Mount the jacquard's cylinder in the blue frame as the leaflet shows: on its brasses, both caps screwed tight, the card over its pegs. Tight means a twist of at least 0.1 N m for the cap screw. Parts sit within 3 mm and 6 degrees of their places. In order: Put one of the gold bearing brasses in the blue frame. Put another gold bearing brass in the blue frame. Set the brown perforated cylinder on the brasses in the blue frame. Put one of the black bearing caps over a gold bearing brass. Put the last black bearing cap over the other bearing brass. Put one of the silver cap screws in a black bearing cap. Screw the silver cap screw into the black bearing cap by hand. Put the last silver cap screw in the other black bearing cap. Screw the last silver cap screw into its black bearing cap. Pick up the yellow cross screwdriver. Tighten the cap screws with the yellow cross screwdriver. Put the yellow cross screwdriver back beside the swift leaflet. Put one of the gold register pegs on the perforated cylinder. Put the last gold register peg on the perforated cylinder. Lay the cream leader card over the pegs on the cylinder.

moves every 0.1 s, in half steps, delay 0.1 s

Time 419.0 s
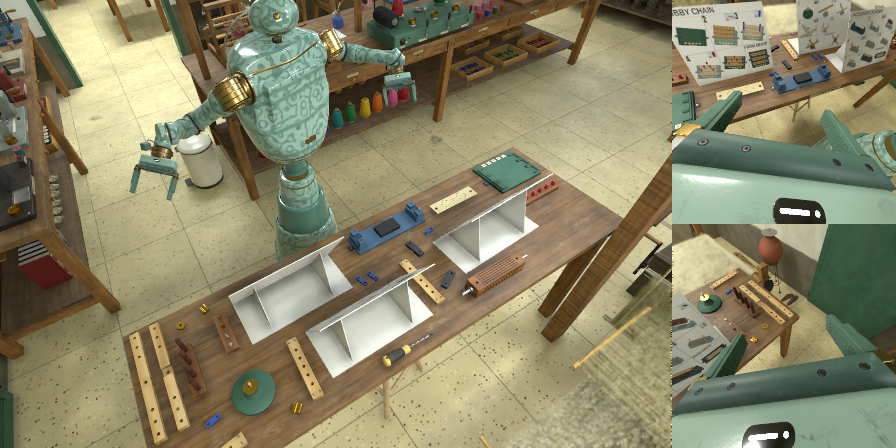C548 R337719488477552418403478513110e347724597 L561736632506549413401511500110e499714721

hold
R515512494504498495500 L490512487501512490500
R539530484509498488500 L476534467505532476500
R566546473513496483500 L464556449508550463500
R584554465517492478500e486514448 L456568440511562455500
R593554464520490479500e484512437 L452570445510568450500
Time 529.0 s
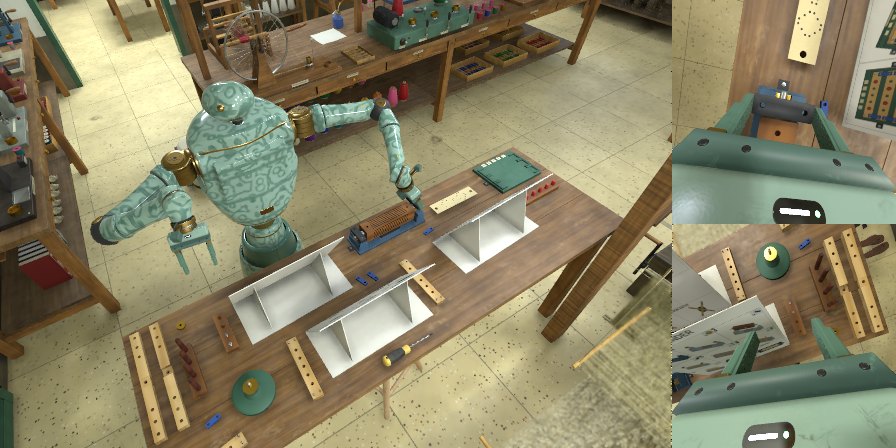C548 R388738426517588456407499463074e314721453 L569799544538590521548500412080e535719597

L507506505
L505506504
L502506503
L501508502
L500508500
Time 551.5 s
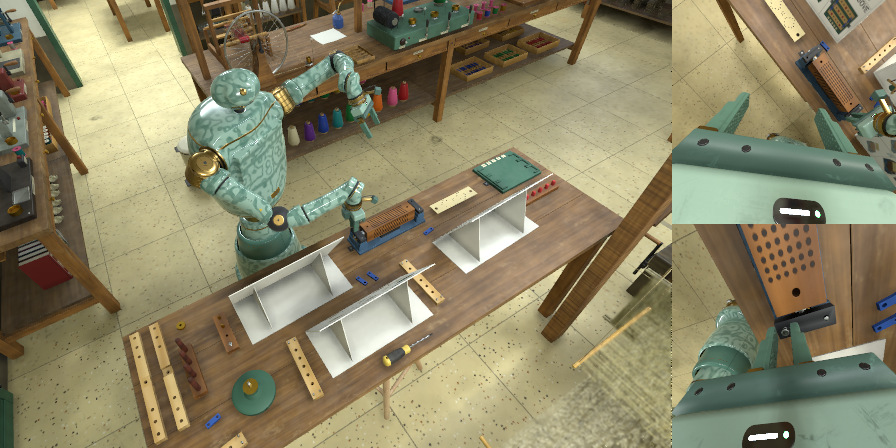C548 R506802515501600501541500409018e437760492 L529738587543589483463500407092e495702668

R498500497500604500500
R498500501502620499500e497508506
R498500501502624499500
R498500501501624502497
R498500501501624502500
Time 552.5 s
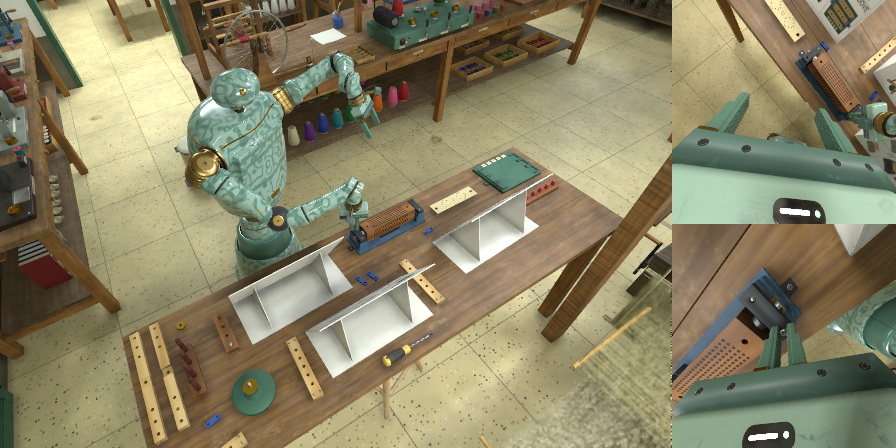C548 R506802515502600500400502508010e436761494 L529738587543589483463500407092e495702668

R498498501503624501500
R498498501501624502500
R498498501501624502500
R498498501500624500500e498508513
R499498503502622499500
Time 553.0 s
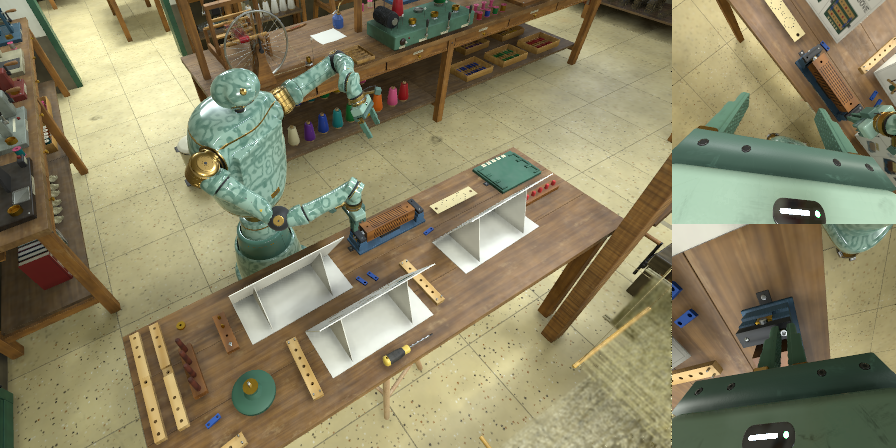C548 R506802515501600500463500593010e436762495 L529738587543589483463500407092e495702668

R499498503502624499500
R499498503502624499500
R498498501500624500500
R498498501500624500500
R498498501502624499500
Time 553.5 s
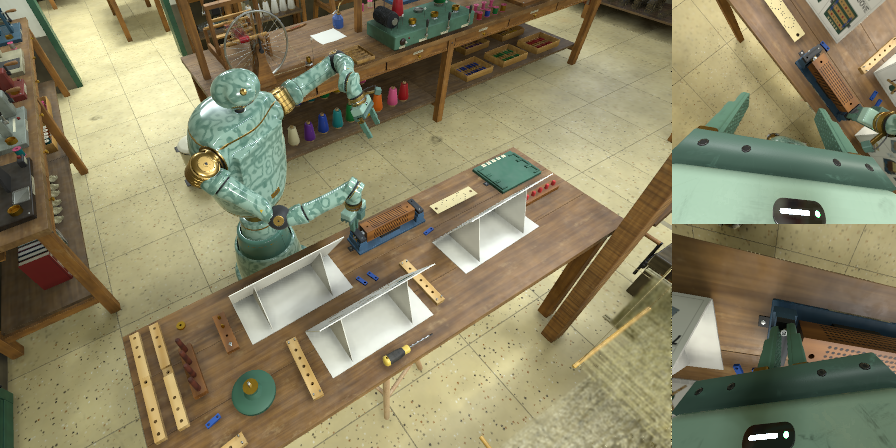C548 R506803515501600500567499575010e436763498 L529738587543589483463500407092e495702668

R499498503502624499500
R499498503502624499500
R499498503502588499509
R498498501500496500500
R497498499500416500500
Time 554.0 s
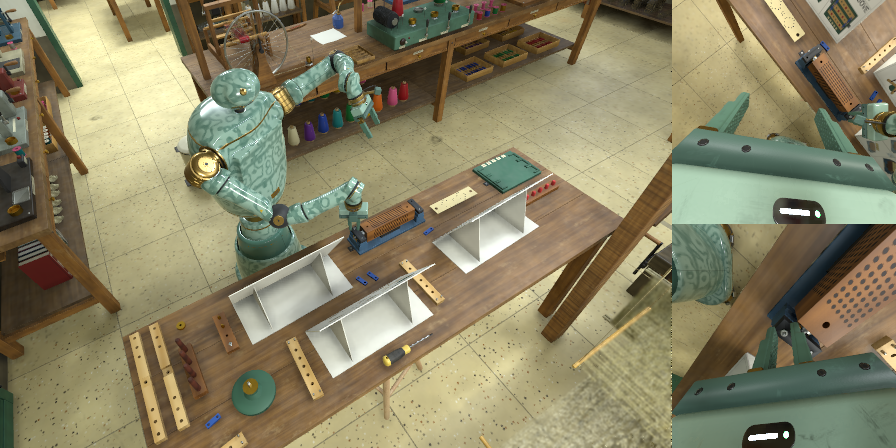C548 R506803515501600501600499492019e436765501 L529738587543589483463500407092e495702668

R499500498500380500500
R500500500500376500500
R500500500500376500500
R499498498500376500500
R499500498500376500500
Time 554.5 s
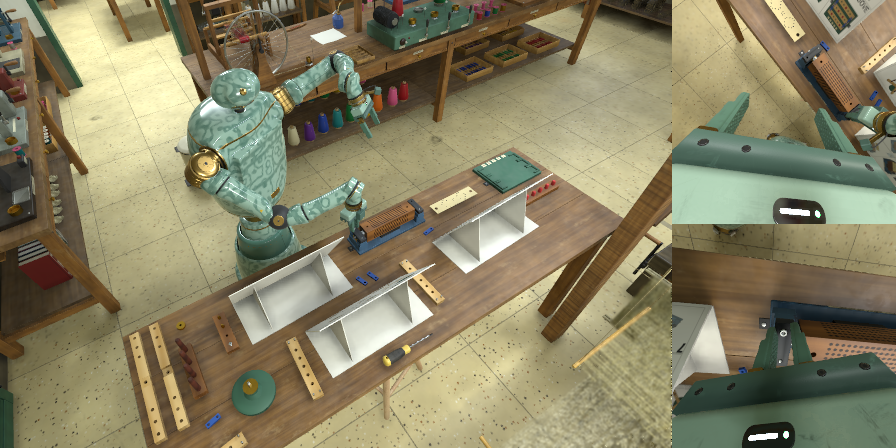C548 R506803515501600501556499583019e436764498 L529738587543589483463500407092e495702668

R499500498499376498500
R500500500497376499500
R500498500498378501500
R498498501498376501500
R498498501500378500500
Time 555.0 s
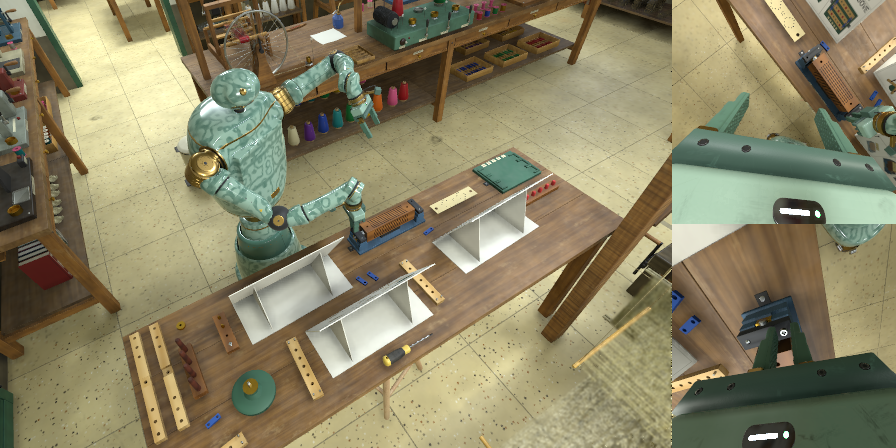C548 R506803515501600500451501587019e436762496 L529738587543589483463500407092e495702668

R500498500500376500500
R500498500500376500500
R499500498500376500500
R500500500500376500500
R498500501499376498500
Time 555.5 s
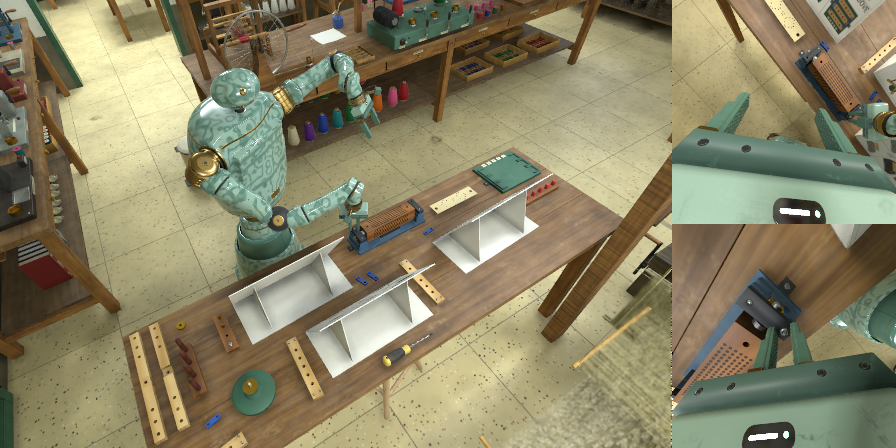C548 R506803515502600501400502494019e436761494 L529738587543589483463500407092e495702668

R498498501499376498500e498502501
R498498501500376500500
R500500500500376500500
R500500500500376500500
R499500498499396498500
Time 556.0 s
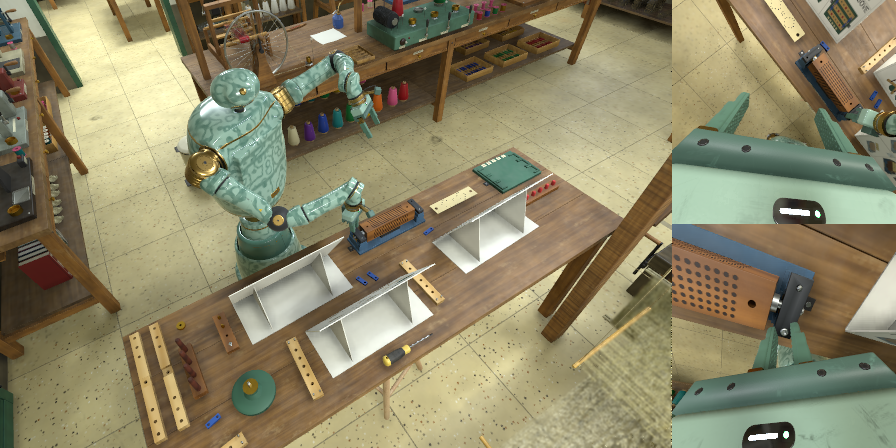C548 R506803515502600501462502408019e436760493 L529738587543589483463500407092e495701668

R498498501499442498500
R498498501500480500500
hold
hold
hold
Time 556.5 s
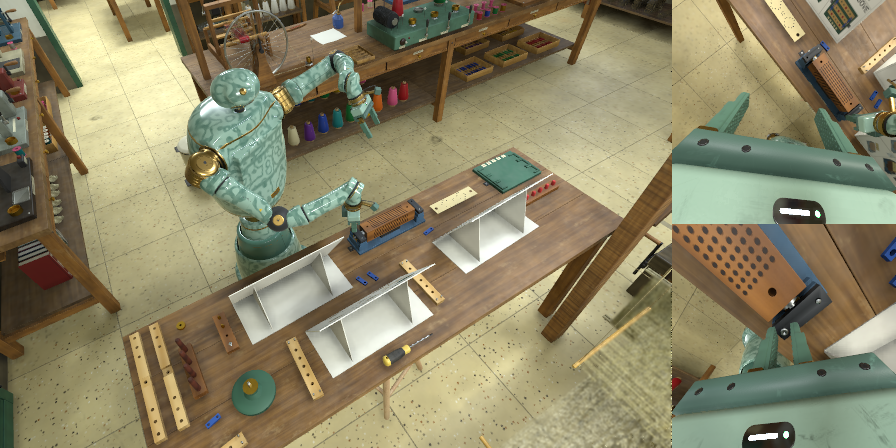C548 R506802515501600501498501400019e437760493 L529738587543589483463500407092e495701668

R499500498500550500488
R499500498500600500500
R499500498500624500500
R500500500500622500500
R500500500500624500500e500508507
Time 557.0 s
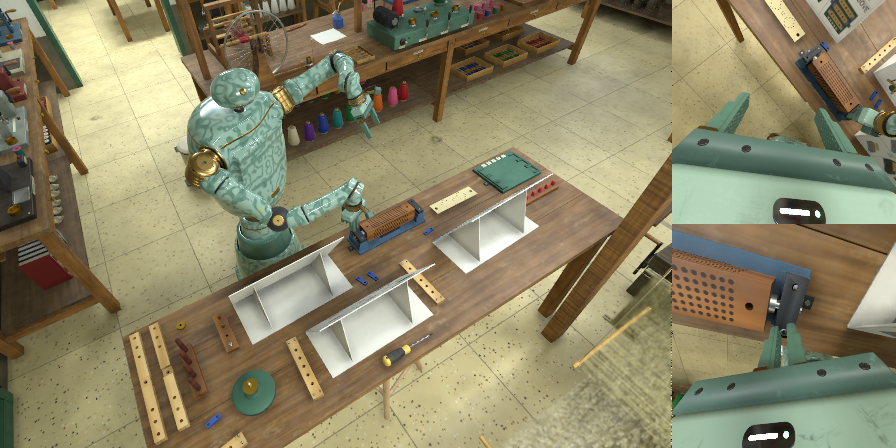C548 R506803515502600501437502423010e436760493 L529738587543589483463500407092e495701668

R499500498500624500500
R499500498500626500500
R499500498500624500500
R499500498500624500500
R499500498500624500500
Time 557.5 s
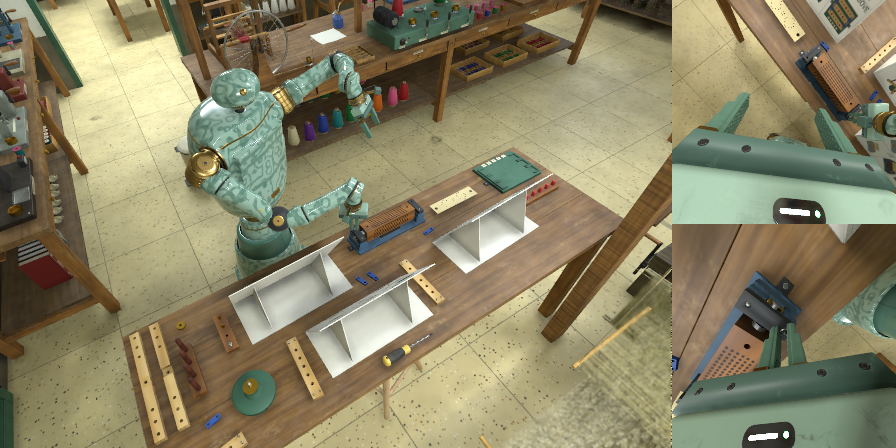C548 R506803515502600500403502523010e436761494 L529738587543589483463500407092e495702668

R497500499500624500500
R497500499502624499500
R498500501502624499500
R498500501501624502500e499506514
R498500501501624502500
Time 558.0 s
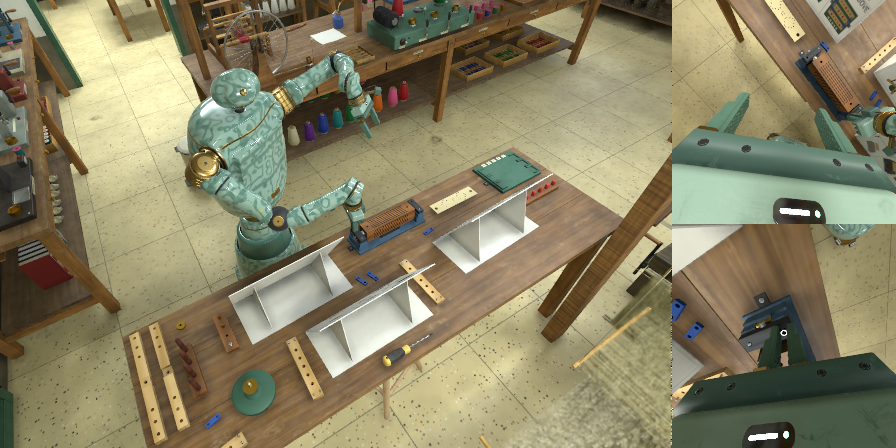C548 R506803515502600500478500597010e436762495 L529738587543589483463500407092e495702668

R498498501500624500500
R498498501502622499500
R498498501502624499500
R498498501502624499500
R498498501500622500500
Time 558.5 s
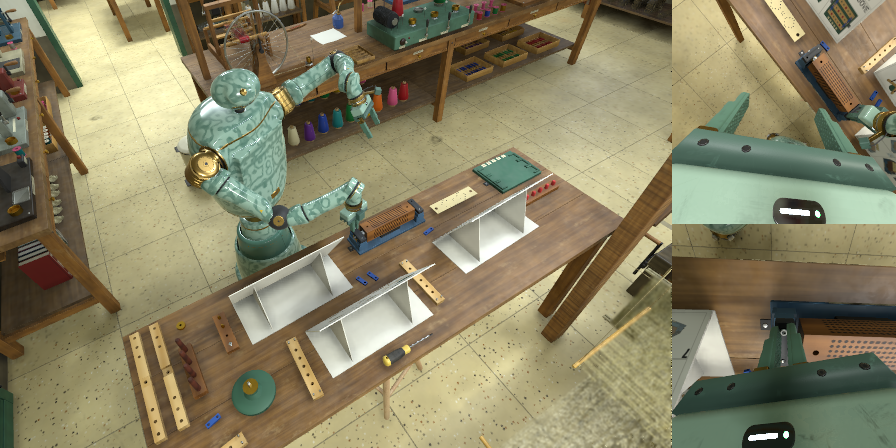C548 R506803515501600501577499563010e436764498 L529738587543589483463500407092e495702668

R498498501500624500500
R498498501500608500510
R498498501502526499509
R498498501500434500500
R499500498500386500500
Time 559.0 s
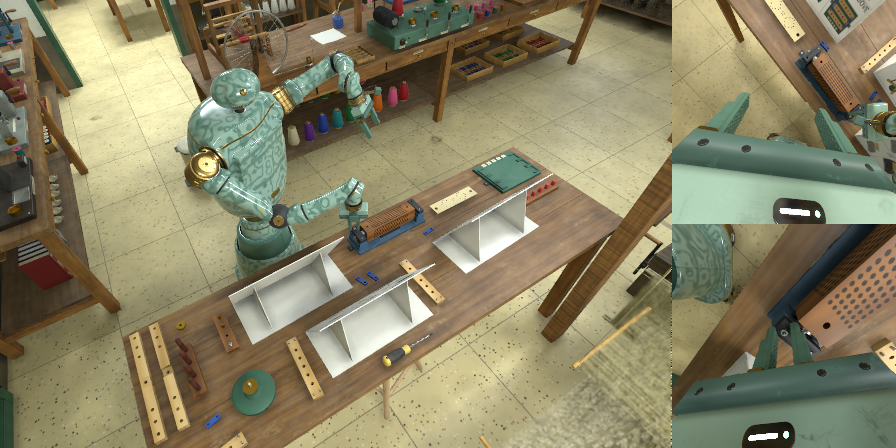C548 R506803515501600501600499502019e436765501 L529738587543589483463500407092e495702668

R500500500500376500500
R500500500500376500500
R498498501500376500500
R497500499500376500500
R499498498499376498500
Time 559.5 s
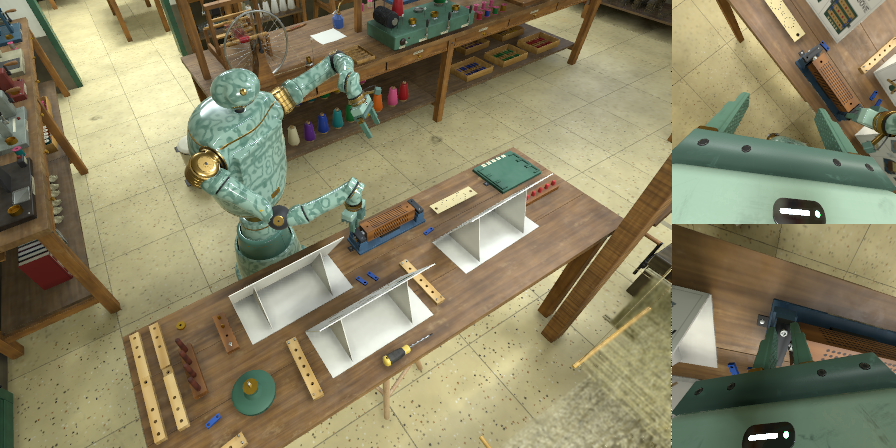C548 R506803515501600501542499591019e436763497 L529738587543589483463500407092e495702668

R500498500499376498500
R500498500500378500500
R500500500498378501500
R500500500498376501500
R500500500500374500500
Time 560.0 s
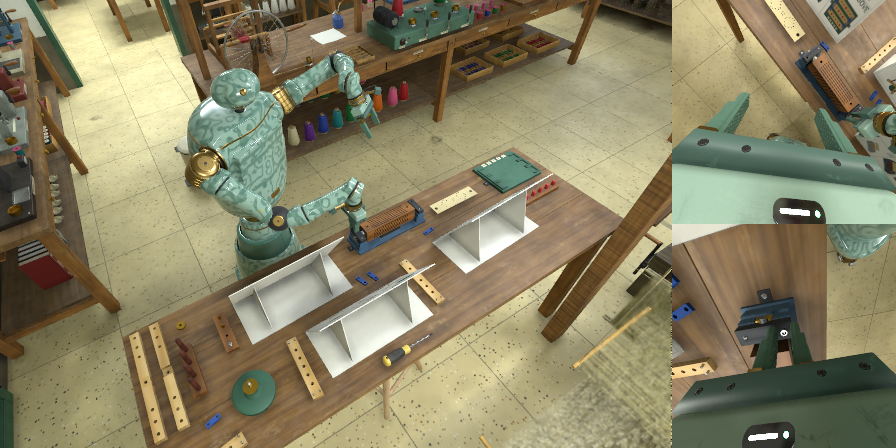C548 R506803515502600500438501578019e436762495 L529738587543589483463500407092e495702668

R499498498500376500500
R499498498499378498500
R498498501499378498500
R499500503500376500500
R498500501500376500500
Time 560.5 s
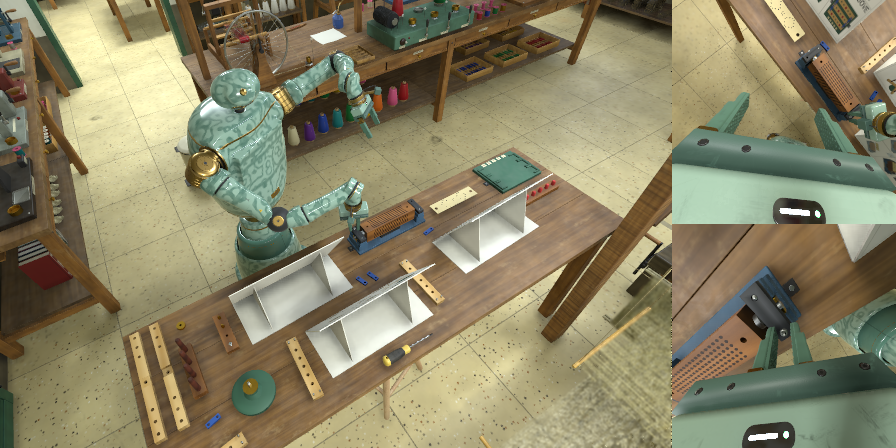C548 R506803515502600501402502478019e436761493 L529738587543589483463500407092e495702668

R500500500500378500500
R499498498499378498500e499502503
R500498500499376498500
R498500501500384500500
R498500501500426500500
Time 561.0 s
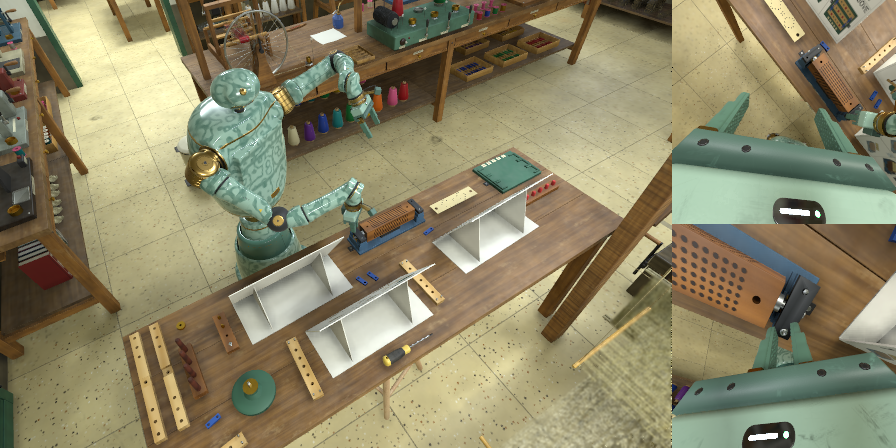C548 R506803515502600501476501403019e436760493 L529738587543589483463500407092e495702668

R499500498500470500500
hold
R500498500
R500498500500510500489
R500498500500550500500
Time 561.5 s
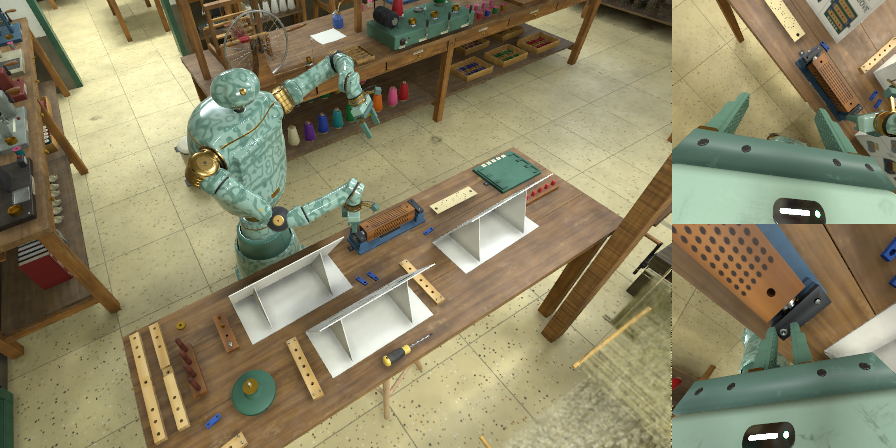C548 R506803515501600501498501400017e437760493 L529738587543589483463500407092e495702668

R500500500500594500500
R500500500500620500500
R500500500500624500497
R500500500500624500500
R500500500500624500500
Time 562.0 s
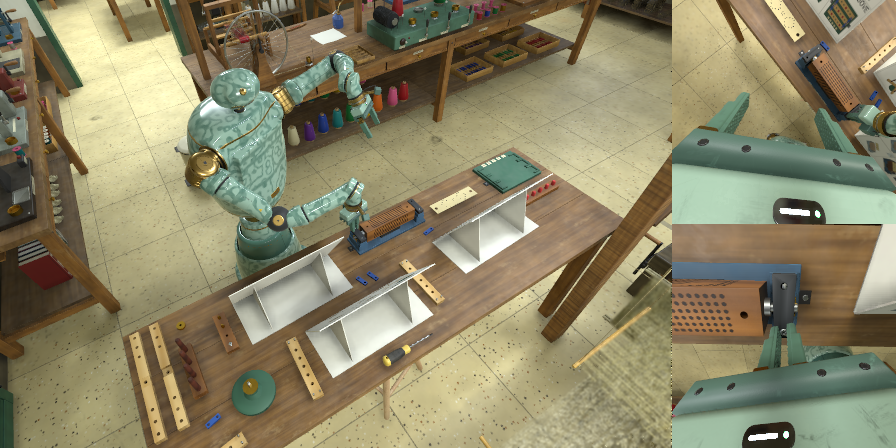C548 R506803515502600501421502439010e437760493 L529738587543589483463500407092e495702668

R500500500500624500500
R500500500500624500500
R500500500500624500500e499508510
R498500501500624500500
R498500501500624500500
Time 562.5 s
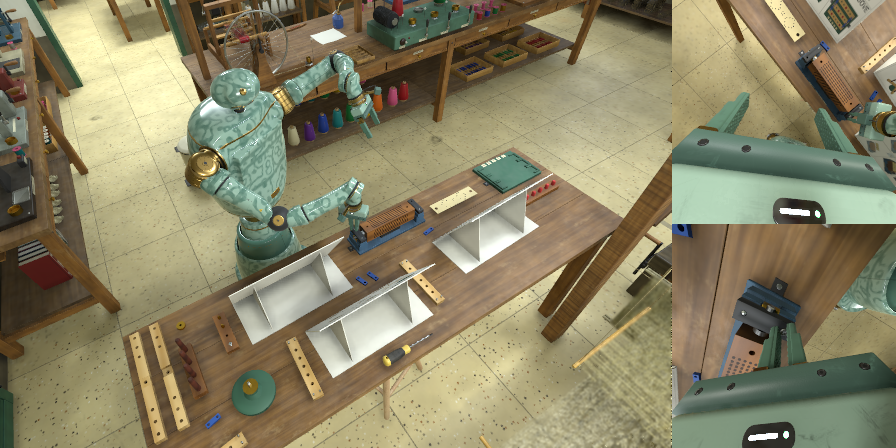C548 R506803515502600500410501544010e436761494 L529738587543589483463500407092e495702668

R498500501502624499500
R498500501502624499500
R498498501500622500500
R498500501500624500500
R498500501500624500500
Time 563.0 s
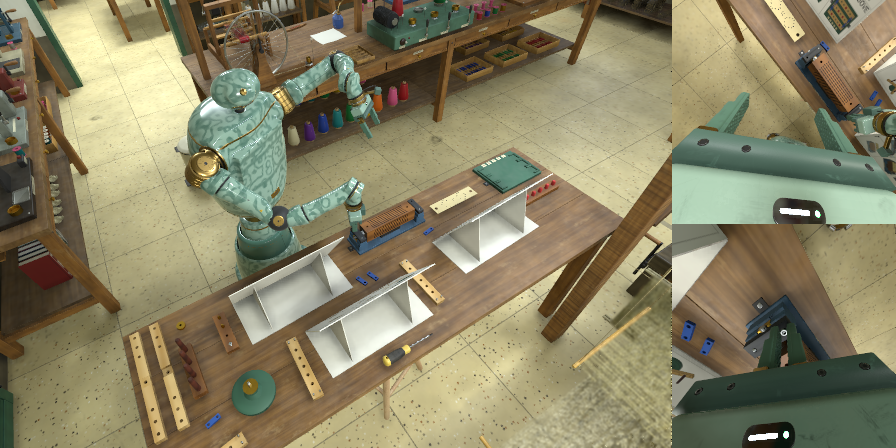C548 R506803515501600500500500600010e436762496 L529738587543589483463500407092e495702668

R498500501502622499500
R498500501502622499500
R498498501502624499500
R498498501503624501500
R498498501503622501500
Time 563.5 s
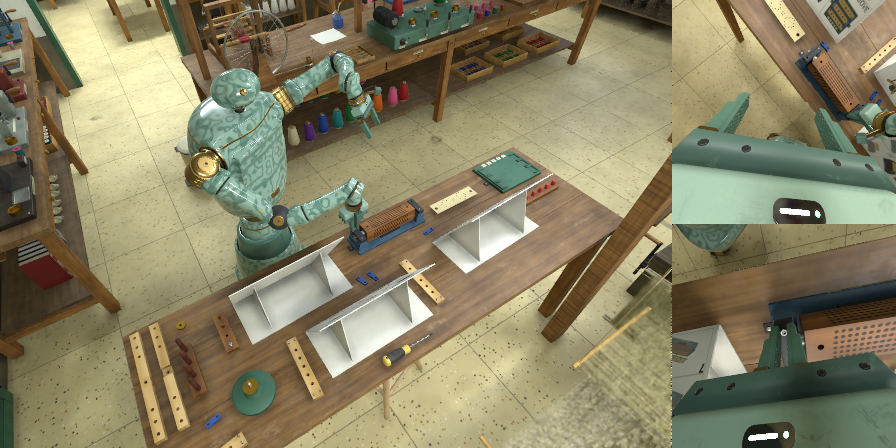C548 R506803515501600500590499544010e436764498 L529738587543589483463500407092e495702668

R498498501500606500509
R498498501500524500500
R498500501500436500500
R499500498500388500500
R501500497499378498500
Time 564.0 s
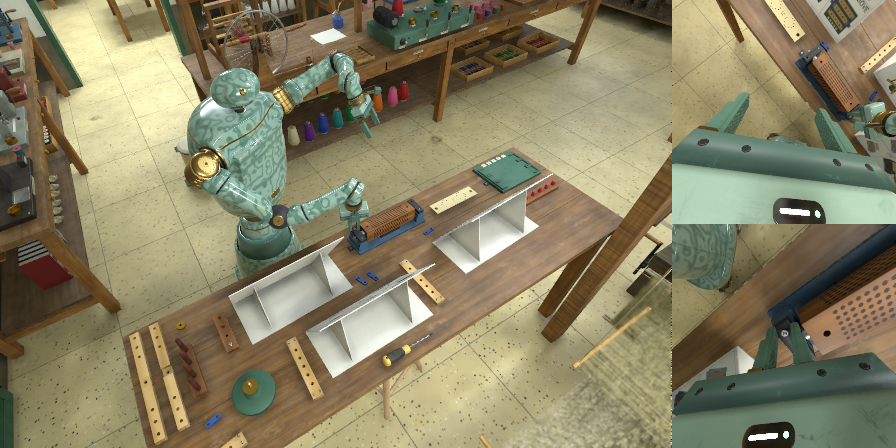C548 R505803515501600501597499523019e436764499 L529738587543589483463500407092e495702668

R500500500499374498500
R498500501500376500500
R499500498498376501500
R501500497498376501500
R500500500500376500500
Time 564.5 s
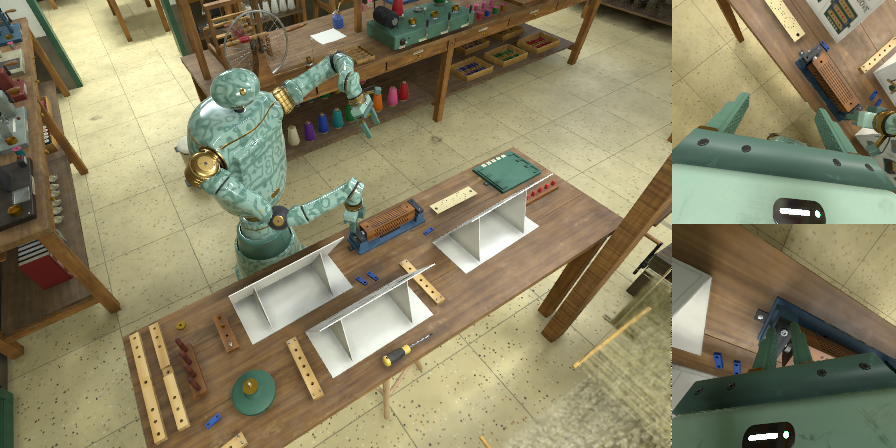C548 R506803515501600500521500598019e436763496 L529738587543589483463500407092e495702668

R498500501500376500500
R498500501500376500500
R499500498500376500500
R499500498499376498500
R499500498499376498500
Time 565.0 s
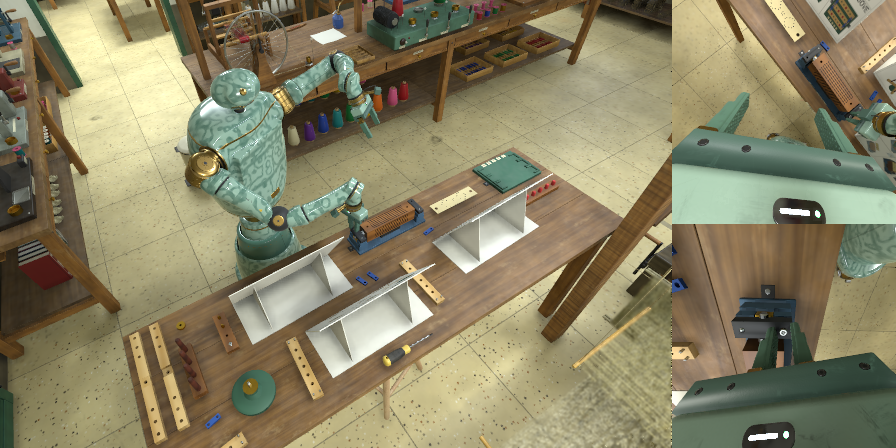C548 R506803515501600501422501562019e436761494 L529738587543589483463500407092e495702668

R500500500499376498500
R500500500498376501500e501500502
R500500500498376501500
R498500501500376500500
R500500500499376498500
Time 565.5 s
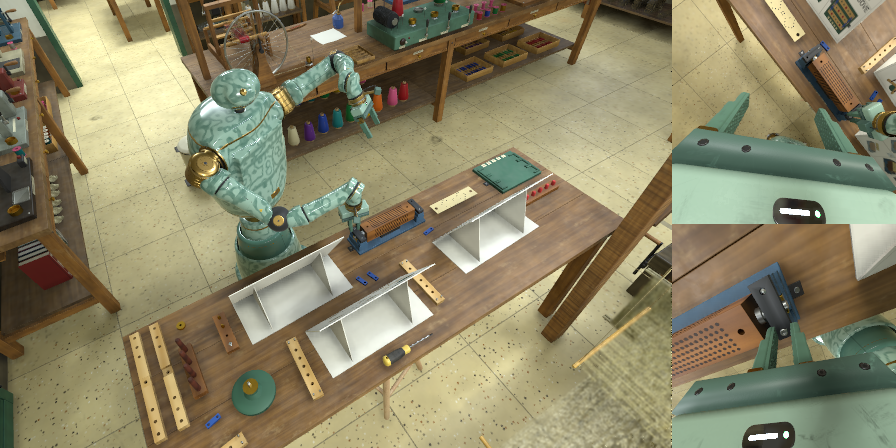C548 R506803515501600501410501457019e437761494 L529738587543589483463500407092e495702668

R500500500499378498500
R500500500500378500500
R499500498500384500500
R499500498499426498500
R500500500499472498500
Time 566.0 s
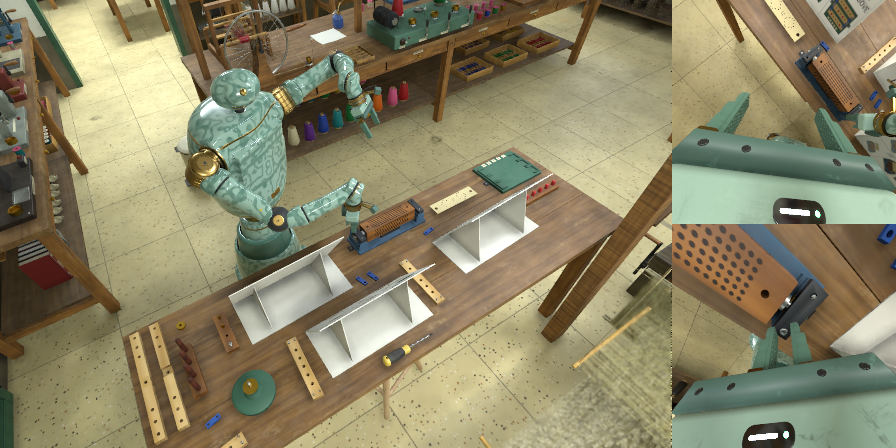C548 R505803515501600501493501400019e437760492 L529738587543589483463500407092e495702668

hold
hold
R500500500502550499488
R500500500502598499500
R500500500500622500500
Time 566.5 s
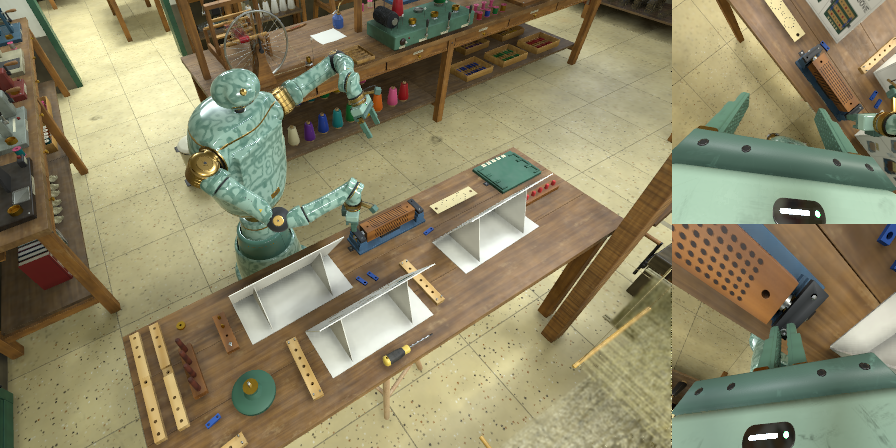C548 R506803515502600501476501403010e437760492 L529738587543589483463500407092e495702668

R500500500500624500500e499506510
R500500500502624499500
R500500500502624499500
R500500500500622500500
R500500500501624502500
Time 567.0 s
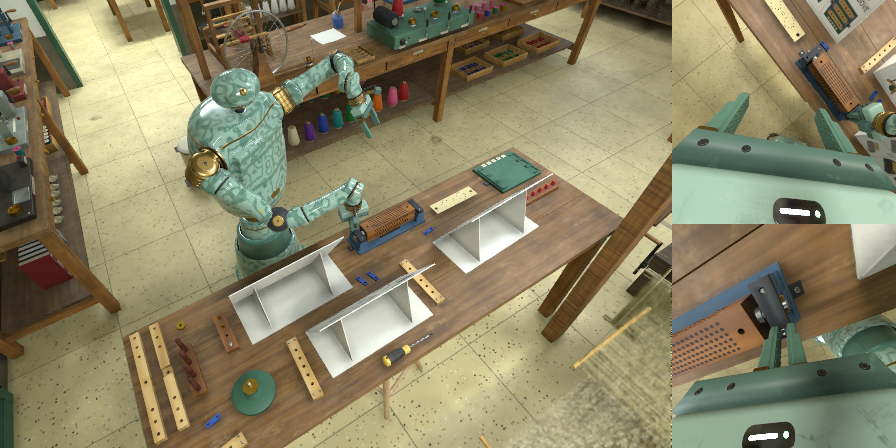C548 R506803515502600501402502479010e436761493 L529738587543589483463500407092e495702668

R500500500500624500500
R500500500500622500500
R498500501502622499500
R498500501502624499500
R498500501502624499500
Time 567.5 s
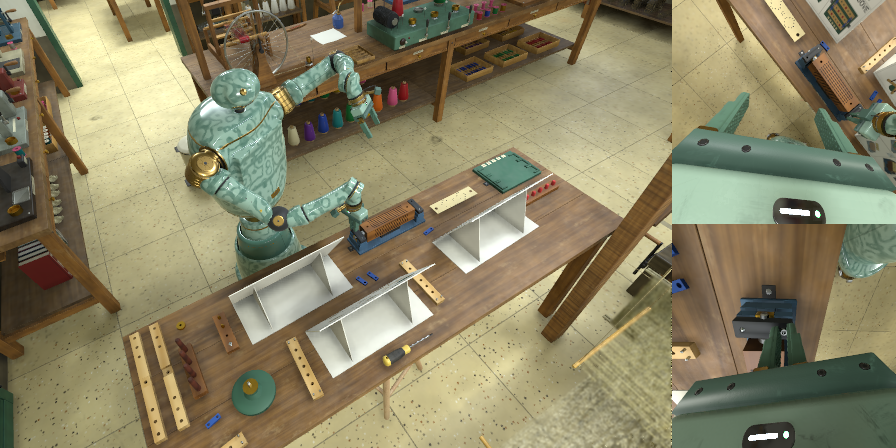C548 R506803515502600500438501578010e436762495 L529738587543589483463500407092e495702668

R498500501501622502500
R498500501501624502500e499508514
R498500501502624499500
R498500501502624499500
R498500501502622499500
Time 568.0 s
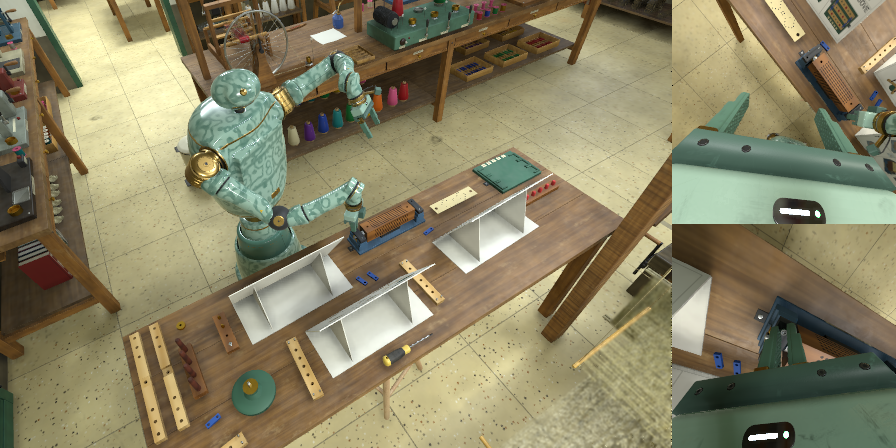C548 R506803515502600500543499590010e436763497 L529738587543589483463500407092e495702668

R498500501500622500500
R498500501500624500500
R498500501502624499500
R498500501502608499510
R498500501500526500509
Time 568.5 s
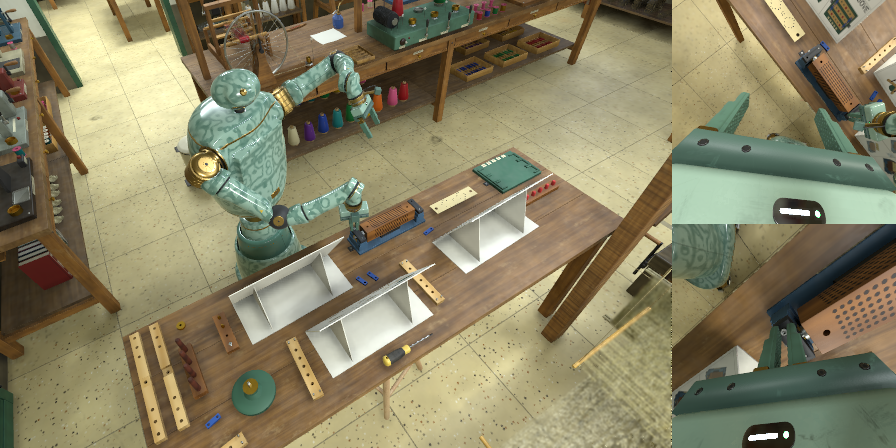C548 R506803515502600501600498503010e436765500 L529738587543589483463500407092e495702668

R498500501500436500500
R500500500500386500500
R499500498500376500500
R499500498498374501500
R500500500500374500500
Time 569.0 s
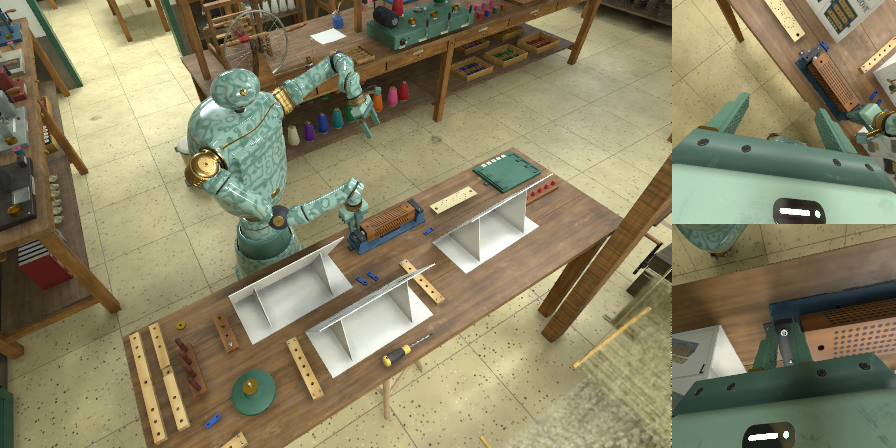C548 R506803515501600501578499563019e436764498 L529738587543589483463500407092e495702668

R500500500500376500500
R499500498500376500500
R499502498499376498500
R500500500499378498500
R500502500498376501500
